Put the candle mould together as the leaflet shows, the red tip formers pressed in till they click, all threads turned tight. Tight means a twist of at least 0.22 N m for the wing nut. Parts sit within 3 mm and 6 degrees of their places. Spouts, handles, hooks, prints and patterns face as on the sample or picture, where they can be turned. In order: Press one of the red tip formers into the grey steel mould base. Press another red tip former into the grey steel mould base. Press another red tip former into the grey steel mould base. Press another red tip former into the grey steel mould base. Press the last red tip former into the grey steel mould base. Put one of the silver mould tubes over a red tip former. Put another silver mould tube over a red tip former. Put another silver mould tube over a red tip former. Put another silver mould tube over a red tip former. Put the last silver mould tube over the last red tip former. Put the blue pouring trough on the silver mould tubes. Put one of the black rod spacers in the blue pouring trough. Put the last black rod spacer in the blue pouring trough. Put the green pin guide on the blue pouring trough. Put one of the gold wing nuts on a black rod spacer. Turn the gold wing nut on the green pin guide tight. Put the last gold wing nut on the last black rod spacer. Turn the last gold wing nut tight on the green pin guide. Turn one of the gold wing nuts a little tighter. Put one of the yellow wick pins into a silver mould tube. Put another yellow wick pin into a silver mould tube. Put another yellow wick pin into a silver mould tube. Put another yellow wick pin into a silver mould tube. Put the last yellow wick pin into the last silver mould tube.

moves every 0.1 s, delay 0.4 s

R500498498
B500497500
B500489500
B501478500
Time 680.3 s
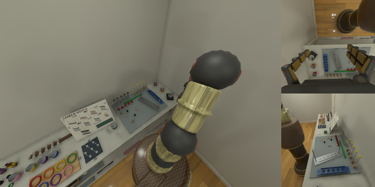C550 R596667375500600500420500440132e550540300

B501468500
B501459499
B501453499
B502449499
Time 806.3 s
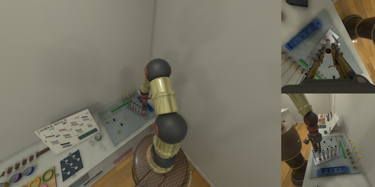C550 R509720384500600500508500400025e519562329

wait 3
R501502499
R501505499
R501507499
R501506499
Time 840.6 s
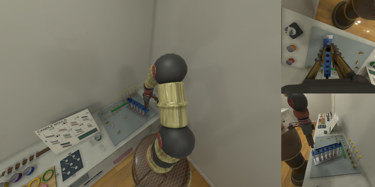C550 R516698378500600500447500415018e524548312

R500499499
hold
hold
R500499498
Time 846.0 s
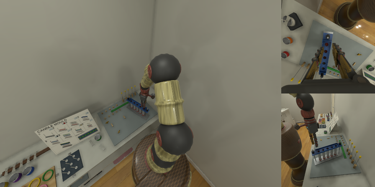C550 R507699382501600500461500408033e520550316

R457503521501481501500
R457503521501481501500
R456504521500481501500
R456507521500481501500
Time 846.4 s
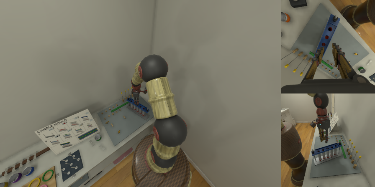C550 R489700391501600500487500401033e511555322

R457511521500481501500
R458517521501481501500
R459524520501482501500
R463533518501484501500
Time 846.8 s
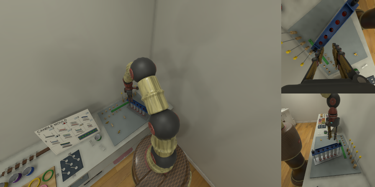C550 R471701400501600500515500401033e502561329

R468539516501486501500
R476545512501489501500
R482548509501491501500
R488550506501494501500
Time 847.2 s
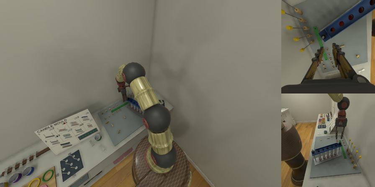C550 R453709409501600500541499409033e491573338

R492550504501496501500
R497543502
R500535500
R501522500501500501500
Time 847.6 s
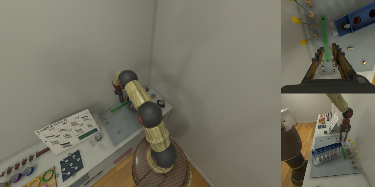C550 R442727415501600499556499417033e483589346

R502514499
R501504500
hold
hold
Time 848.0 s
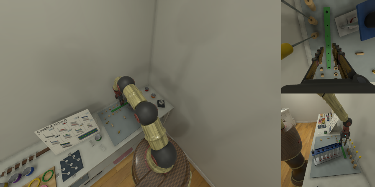C550 R439746416501600500559499419033e479603351

hold
hold
R501499500
R502499500
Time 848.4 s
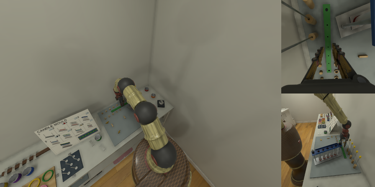C550 R439750416500600500559500420033e478606352

R502498500
hold
hold
hold
hold
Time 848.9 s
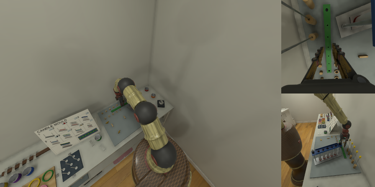C550 R439750416500600500559500420033e478607352

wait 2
R501501499
R501504499
R500508498
R500510499
R501509499
R501506499
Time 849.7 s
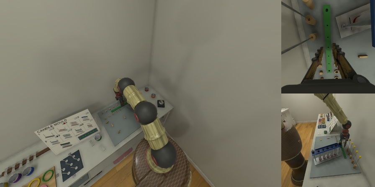C550 R439750416500600500559500420033e478607352

hold
R501499499
hold
hold
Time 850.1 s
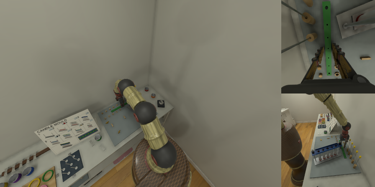C550 R439755416500600500559500420033e478610353

R501499499500500500484
R500500499
hold
hold
hold
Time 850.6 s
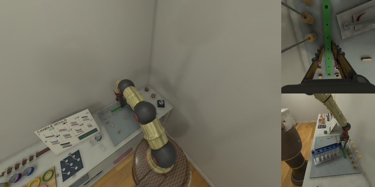C550 R439755416500600500559500420033e478611353

hold
hold
R501498499500500500492
hold
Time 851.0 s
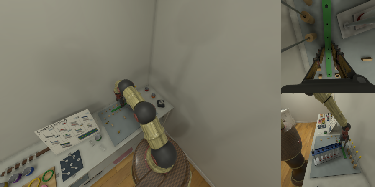C550 R439756416500600500559500420024e478611353

R501497500
R501493500
R501486500
R501475499
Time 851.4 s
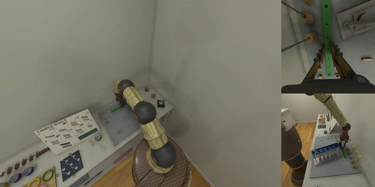C550 R439756416500600500559500420024e478611353

R501464499
R502453498500501500500
R502445498
R503440498500502500500
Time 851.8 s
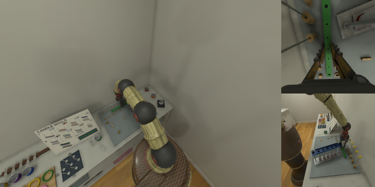C550 R439754416500600500559500420023e478609352

R504439498499502500500
R505439497499503500500
R507442496499505500500
R511450494499507499500
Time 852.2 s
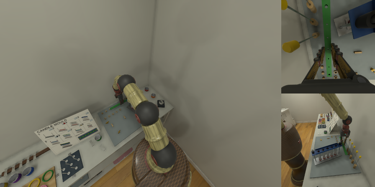C550 R439737416500600501559501419023e481596348

R515460492499509499500
R520475490500511500500
R524488487500514500500
R528497485500517500500
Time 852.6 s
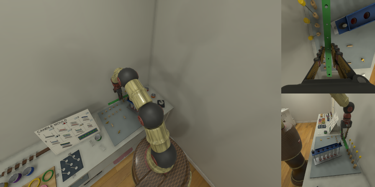C550 R441713415500600501555501416023e485580341

R530498484500519500500
R531497483499520500500
R532498482499520500500
R532498482500520499500
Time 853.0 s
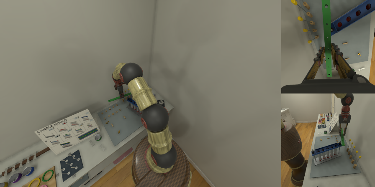C550 R448702411500600501541501409023e491571336

R532498482500520499500
R531498482500520500500
R531498482499520500500
R532498482499519500500
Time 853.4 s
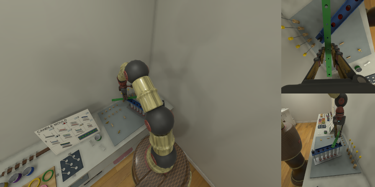C550 R460702405499600500514500401023e497565332

R532497483500519499500
R531498482500520499500
R531498482500520499500
R529498483500519500500
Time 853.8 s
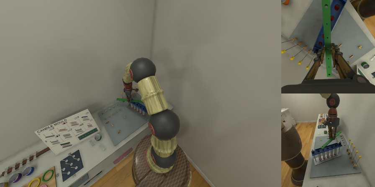C550 R473702398499600501485500401023e504560328

R526498486500516500500
R519499488499512500500
R512498492499508499500
hold
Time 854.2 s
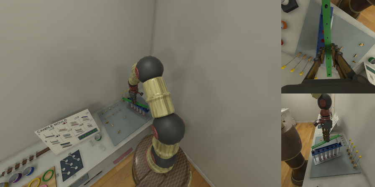C550 R486702391500600501458500409023e510556323

hold
R500498499
hold
hold
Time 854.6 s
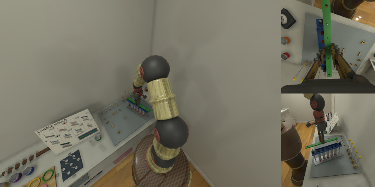C550 R494702387500600500441500419023e513554321

hold
hold
hold
hold
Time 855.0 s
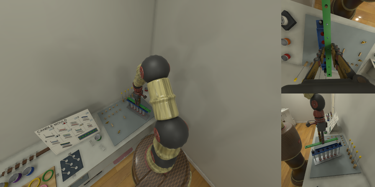C550 R494702386501600500441500419023e514554320

hold
hold
R500498498
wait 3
R499498502
R498498506501499500500
R496499511
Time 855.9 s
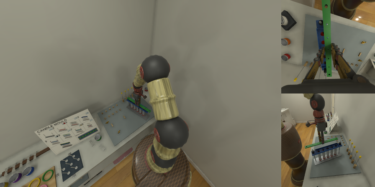C550 R494702386500600500441500419023e514554320

R495500514
R495501515
R495501514
R496501511
R497501508
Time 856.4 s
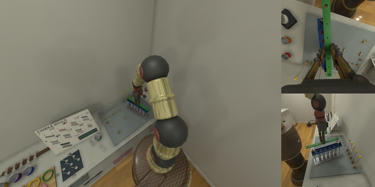C550 R493702389500600501442501419023e513555322

R498502503
R499503500
R500503499
R501504499
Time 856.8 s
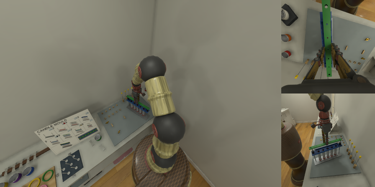C550 R491703395501600500442501419023e512557326

R500504499
R500504498
R500502498
hold
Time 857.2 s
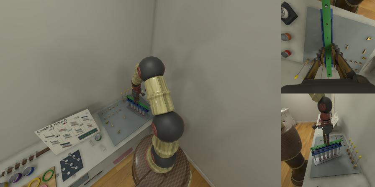C550 R491705396501600501442501419023e511559328

hold
hold
R500501499
R500504499
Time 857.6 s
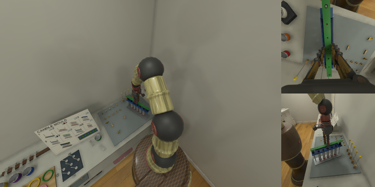C550 R491708396500600501442501419023e511560329

R500504499500499500500
R499502499500498500500
R500500498500500500500
R502499497500502500500
R501499498
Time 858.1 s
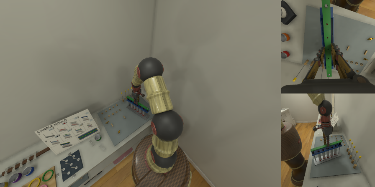C550 R491709396501600501442501419023e511561330

R499499499
R499499499500499500500
R501499498500498501500
R501501498
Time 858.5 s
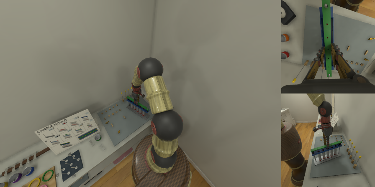C550 R491710396500600501441501419023e511561330

R500503498500500500500
R500503498
R499501499
R500500499
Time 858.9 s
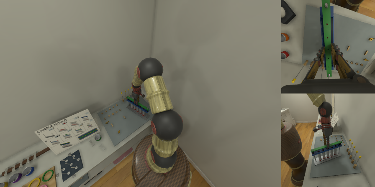C550 R491711396500600500442500419023e511562330

hold
hold
R500499498500500500510
hold
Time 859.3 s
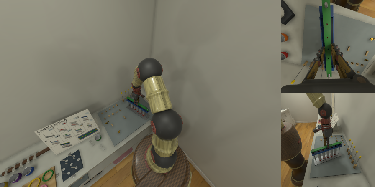C550 R491712396500600500442500419023e510563331

hold
hold
hold
R500497499
R500493499
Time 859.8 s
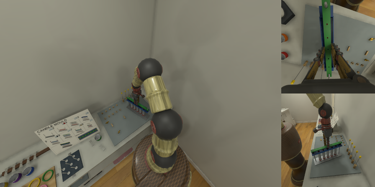C550 R491712396500600500441500419027e510563331

R500489499
R497483497500498500500
R492481495500496500500
R481486491500492500500
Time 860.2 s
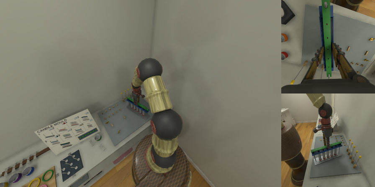C550 R491712396500600500442500419034e510563331

R472496486500487500500
R464506483500483500500
R460511482500482500500
R459514481500481500500
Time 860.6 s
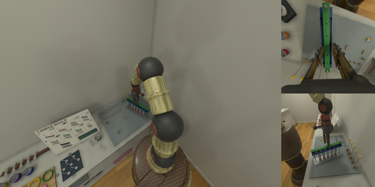C550 R488706395500600500445500417034e510559328

R459514481500481501500
R460514481500481501500
R460514481500481501500
R460514481500481501500
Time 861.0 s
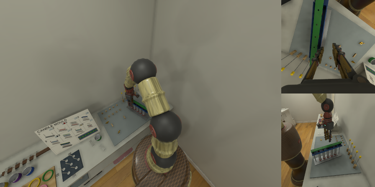C550 R473709389501600500466500406034e503560326

R459514482500481501500
R460515482500481501500
R460514482500481501500
R460514482500481501500
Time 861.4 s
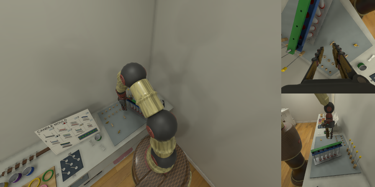C550 R456716381501600500493500400034e493564325

R460514482500481501500
R460514482500481501500
R460514482500481501500
R461514482499481501500
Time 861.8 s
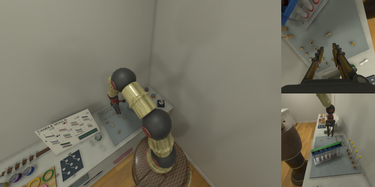C550 R439722374501600501520500402034e483570324

R461516482499481501500
R464521483500482501500
R468528485500484501500
R478530490500489501500
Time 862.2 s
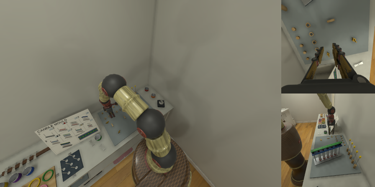C550 R422729367501600501546500411034e472576322

R489529495500494501500
R497521498
R501513499
R501504500
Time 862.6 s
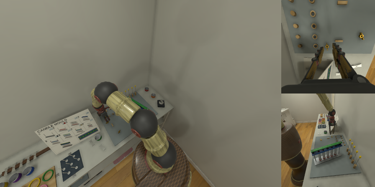C550 R408739360501600500567499425034e461586321

hold
hold
hold
hold
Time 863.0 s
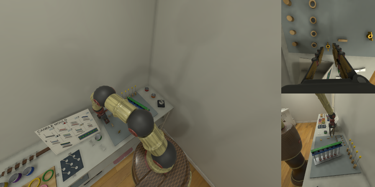C550 R406748359501600500569500428034e457594321

hold
R503498501
hold
hold
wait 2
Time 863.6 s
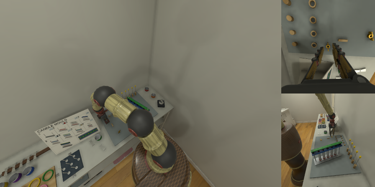C550 R405748359500600500569500427034e456594322

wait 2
R501502500500500500494
R501506500
R500512499
R500514499
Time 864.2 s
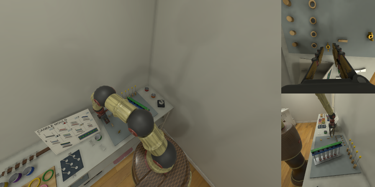C550 R406748359500600500569500427034e457594322

R501512499
R502508500
R501503500
hold
